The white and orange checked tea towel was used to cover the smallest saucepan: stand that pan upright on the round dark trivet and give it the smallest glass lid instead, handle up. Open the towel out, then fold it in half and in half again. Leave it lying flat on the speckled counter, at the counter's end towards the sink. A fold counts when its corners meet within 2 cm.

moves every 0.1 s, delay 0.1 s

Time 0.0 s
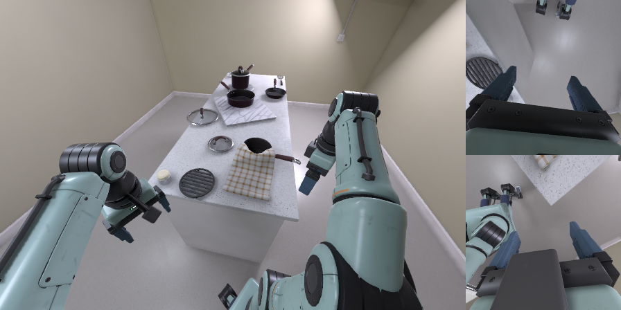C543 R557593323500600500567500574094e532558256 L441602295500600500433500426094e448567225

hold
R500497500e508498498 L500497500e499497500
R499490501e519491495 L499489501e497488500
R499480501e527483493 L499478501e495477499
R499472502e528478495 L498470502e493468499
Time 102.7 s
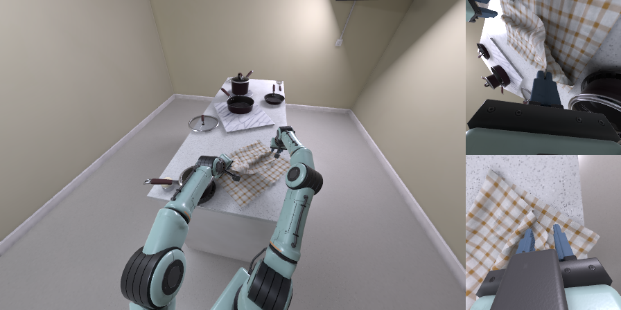C543 R566659429509589544598501478037e556600329 L492636377527572564436563456002e460591266

R494507491497522502500e495499502
R494507490497522501500e495502503
R494507490497522501500e496504504
R495508490497522502500e496506505
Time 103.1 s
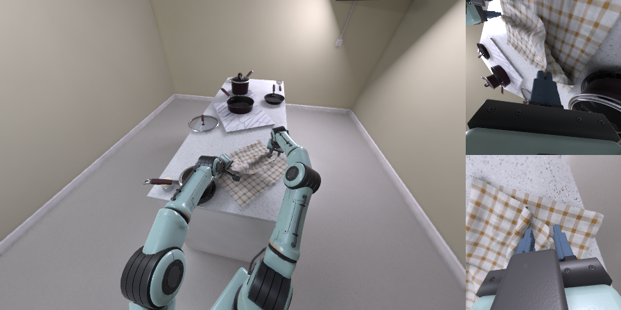C543 R563662426519591536587501451037e554600330 L493636377527572564436563456002e460591266

R495508491497522502500e496508507
R494508491497521502497e496509507
R494508491496521502500e496510508
R495507491497520502500e496511508
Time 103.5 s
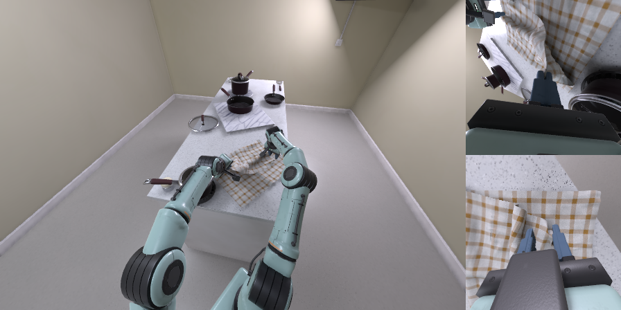C543 R562665422525593527572501431034e553603332 L493636377527572564436563456002e460591266

R496505492497517501500e497510507
R496504494498513501500e498508505
R498503496
hold
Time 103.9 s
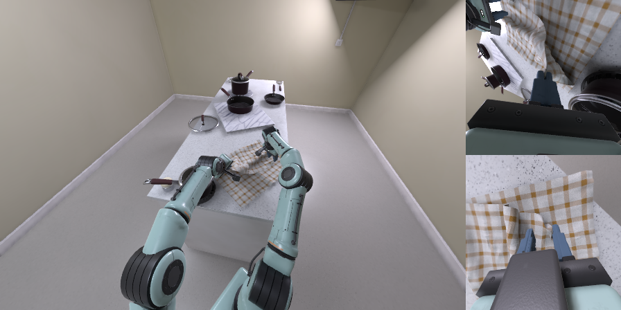C543 R560667420527594520559500419034e552606334 L492636377527572564436563456002e460591266

R500501500500501500500
hold
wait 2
R499503498500502499500
R497508496501504499503
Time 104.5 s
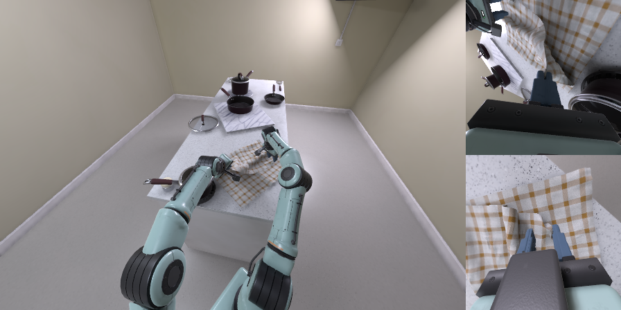C543 R560667420528594520558500419034e551606334 L492636377527572564436563456002e460591266

R495515493501506498500e506502498
R494521492502507498500e508505500
R495523494501505498500e508509501
R497520497501503499500e506509501
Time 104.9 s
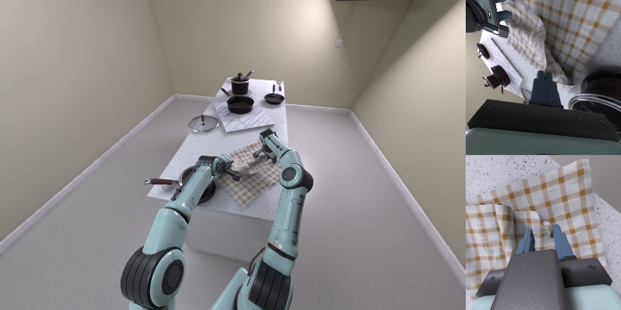C543 R559672418531593519553500415037e553607334 L492636377527572564436563456002e460591266

Re504507501
hold
R500503499500500500497
hold
